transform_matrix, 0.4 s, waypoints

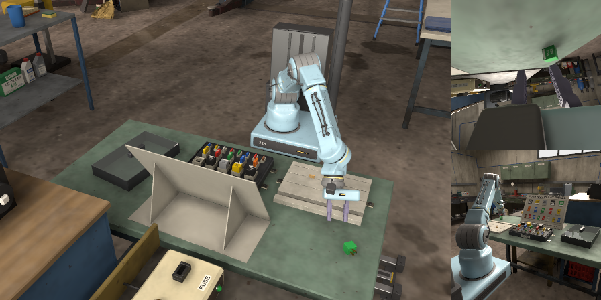R 700 352 67, 59 19 -79, -31 95 -1, 36. Base. Camera 1688 454 941, -76 -34 -56, -41 91 -1
matrix: -0.744 -0.315 0.590 0.700 -0.254 0.949 0.186 0.352 -0.618 -0.011 -0.786 0.067; gripper: 0.036
base: 0.000 0.000 0.000

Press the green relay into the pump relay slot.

matrix: -0.440 -0.663 0.606 0.735 -0.390 0.749 0.536 0.391 -0.809 -0.001 -0.588 0.039; gripper: 0.035
